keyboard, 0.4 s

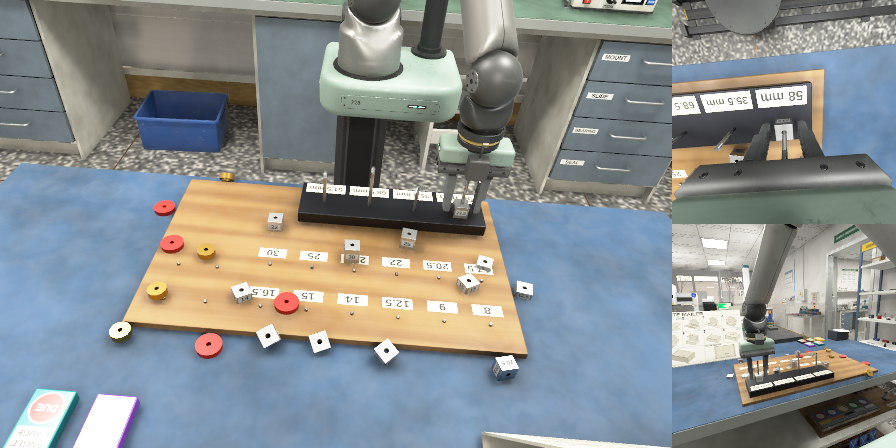R 237 520 673, 0 100 0, 100 0 -7, 38. Base. Camera 579, 3 65 76, 100 -5 0

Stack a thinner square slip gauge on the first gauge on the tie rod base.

> d1 r20 s39 k1 q2
